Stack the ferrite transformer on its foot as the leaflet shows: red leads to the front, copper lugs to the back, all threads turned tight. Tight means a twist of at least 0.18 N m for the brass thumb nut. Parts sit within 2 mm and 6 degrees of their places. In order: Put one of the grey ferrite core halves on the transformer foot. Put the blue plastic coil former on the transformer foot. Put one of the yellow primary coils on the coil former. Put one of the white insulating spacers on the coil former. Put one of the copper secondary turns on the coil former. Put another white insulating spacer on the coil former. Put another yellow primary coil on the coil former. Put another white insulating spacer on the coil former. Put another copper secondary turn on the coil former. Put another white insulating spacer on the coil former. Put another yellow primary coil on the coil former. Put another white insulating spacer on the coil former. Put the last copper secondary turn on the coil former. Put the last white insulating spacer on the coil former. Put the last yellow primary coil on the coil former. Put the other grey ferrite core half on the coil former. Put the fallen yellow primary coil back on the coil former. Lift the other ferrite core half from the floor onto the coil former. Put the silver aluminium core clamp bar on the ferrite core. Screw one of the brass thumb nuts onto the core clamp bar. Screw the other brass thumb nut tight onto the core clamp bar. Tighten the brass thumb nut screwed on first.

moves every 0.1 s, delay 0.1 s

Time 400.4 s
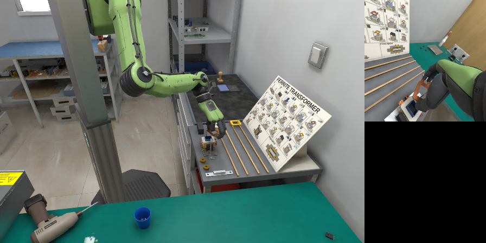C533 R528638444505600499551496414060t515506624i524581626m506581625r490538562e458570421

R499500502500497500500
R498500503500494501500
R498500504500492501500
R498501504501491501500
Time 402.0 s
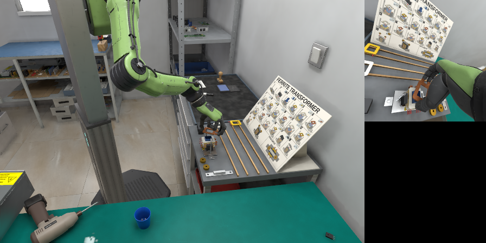C533 R525641451499600499596501471060t515506624i524581626m506581625r490538562e454559411

R498505503499480500500
R498506503500481499500
R499507502500483499500
R499507501499485499500
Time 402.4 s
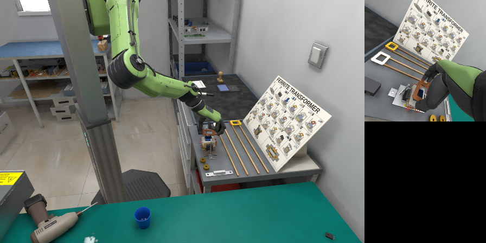C533 R525644452500600498600500499060t515506624i524581626m506581625r490538562e454557409

R499507500500489499500
R499506500500493499500
R500504500500496499500
hold
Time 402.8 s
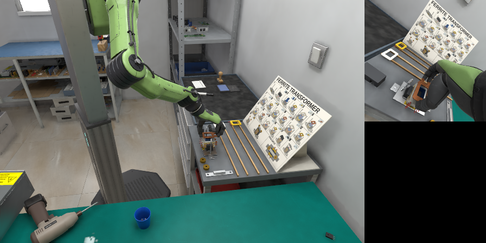C533 R524646452502600497599498511060t515506624i524581626m506581625r490538562e453557409

R500501500500499500500
hold
hold
hold
R501501499503500500500
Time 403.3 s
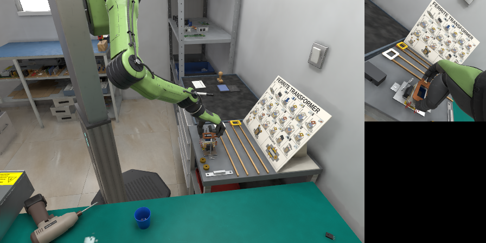C533 R525647452502600498599498513060t515506624i524581626m506581625r490538562e453557410

R501503498505500499500
R500503498504500500500
hold
R500501500
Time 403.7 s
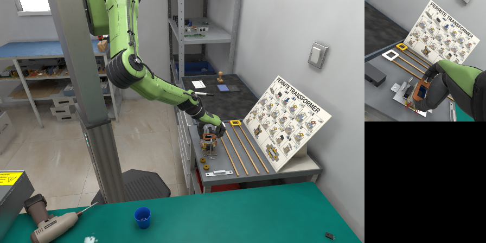C533 R525648451503600503599497512060t515506624i524581626m506581625r490538562e453557409

R501502500
R501504501500500500500
R500506501
R499505500500500500500
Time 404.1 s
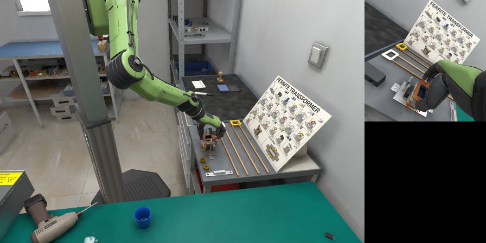C533 R525649451503600503599496512060t515506624i524581626m506581625r490538562e452559410

R500502500
hold
hold
Rt501509500i500495500m500496500r500499500
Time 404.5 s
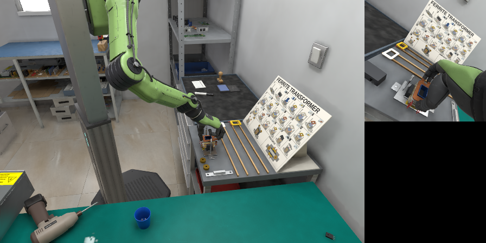C533 R525650451503600503599496512060t515506624i524581626m506581625r490538562e451559411

Rt500503500i500498500m500499500
Rt500499500i500501500m500501500r500501500
Rt500498500i500502500m500502500r500501500
Rt500497500i500504500m500503500
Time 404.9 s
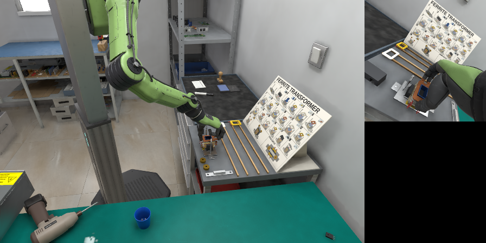C533 R525650451503600503599496512063t515504624i524582626m506583626r490538562e451559411

Rt500496500i500504500m500504500
Ri500508500m500507500r500501502
Rt500499500m500506500r500501503
Rt500501500r500501503
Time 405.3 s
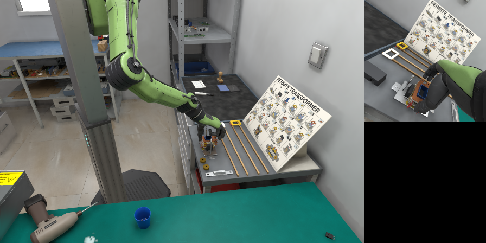C533 R525650451503600503599496512074t515501624i524590626m506589626r490539564e451559411

Rr500501502
R500499500
R500492500t500501500
R500484501500500501500
R501474503499501501500
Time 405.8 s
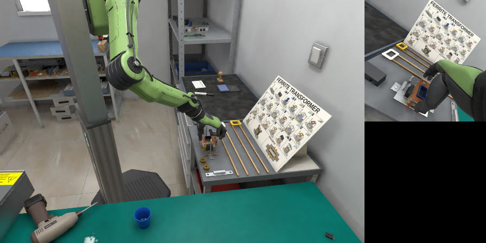C533 R525649451503600503599496512074t515502624i524591626m506590626r490540566e452558410

R503468508498502501500
R507475522498502498500
R512487535499502496500
R515499543499502496500
